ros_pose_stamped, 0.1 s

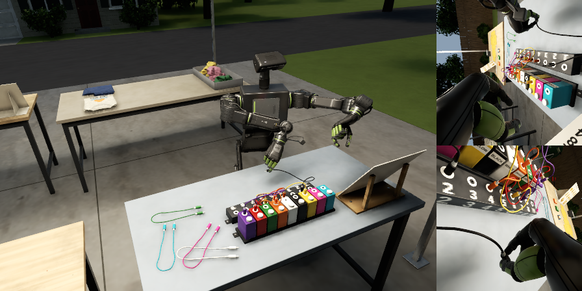R 517 -48 90, -13 -28 -95, 92 -40 -1, 1, tips 15 37 124, 16 60 125, 7 45 64, -10 42 58, -22 41 52. L 632 243 277, 71 -9 -70, 13 99 0, 13, tips 15 -27 124, 15 -67 125, 6 -44 74, -10 -40 66, -22 -39 60. Base. Camera 1755 -350 935, -87 3 -49, 5 100 -4
right_pose: {position: {x: 0.5173, y: -0.0484, z: 0.0895}, orientation: {x: 0.826, y: 0.542, z: -0.131, w: 0.082}}
right_gripper: {position: 0.0007}
right_thumb: {thumb_x: 0.0149, thumb_y: 0.0366, thumb_z: 0.1242}
right_index: {index_x: 0.0157, index_y: 0.0597, index_z: 0.1249}
right_middle: {middle_x: 0.0069, middle_y: 0.0449, middle_z: 0.0644}
right_ring: {ring_x: -0.0100, ring_y: 0.0417, ring_z: 0.0577}
right_little: {little_x: -0.0216, little_y: 0.0413, little_z: 0.0520}
left_pose: {position: {x: 0.6318, y: 0.2435, z: 0.2765}, orientation: {x: 0.058, y: 0.920, z: -0.026, w: 0.386}}
left_gripper: {position: 0.0131}
left_thumb: {thumb_x: 0.0149, thumb_y: -0.0272, thumb_z: 0.1244}
left_index: {index_x: 0.0153, index_y: -0.0666, index_z: 0.1253}
left_middle: {middle_x: 0.0064, middle_y: -0.0439, middle_z: 0.0737}
left_ring: {ring_x: -0.0097, ring_y: -0.0400, ring_z: 0.0660}
left_little: {little_x: -0.0216, little_y: -0.0390, little_z: 0.0596}
base: {forward: 0.0000, left: 0.0000, turn_left: 0.000}

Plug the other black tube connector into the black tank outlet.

right_pose: {position: {x: 0.5360, y: -0.0464, z: 0.1034}, orientation: {x: 0.831, y: 0.551, z: -0.066, w: 0.040}}
right_gripper: {position: 0.0000}
right_thumb: {thumb_x: 0.0158, thumb_y: 0.0430, thumb_z: 0.1221}
right_index: {index_x: 0.0166, index_y: 0.0527, index_z: 0.1227}
right_middle: {middle_x: 0.0068, middle_y: 0.0449, middle_z: 0.0644}
right_ring: {ring_x: -0.0105, ring_y: 0.0413, ring_z: 0.0582}
right_little: {little_x: -0.0213, little_y: 0.0413, little_z: 0.0519}
left_pose: {position: {x: 0.6312, y: 0.2436, z: 0.2763}, orientation: {x: 0.058, y: 0.921, z: -0.027, w: 0.385}}
left_gripper: {position: 0.0130}
left_thumb: {thumb_x: 0.0150, thumb_y: -0.0272, thumb_z: 0.1244}
left_index: {index_x: 0.0149, index_y: -0.0670, index_z: 0.1250}
left_middle: {middle_x: 0.0063, middle_y: -0.0443, middle_z: 0.0734}
left_ring: {ring_x: -0.0097, ring_y: -0.0400, ring_z: 0.0661}
left_little: {little_x: -0.0212, little_y: -0.0391, little_z: 0.0590}
base: {forward: 0.0000, left: -0.0001, turn_left: 0.000}
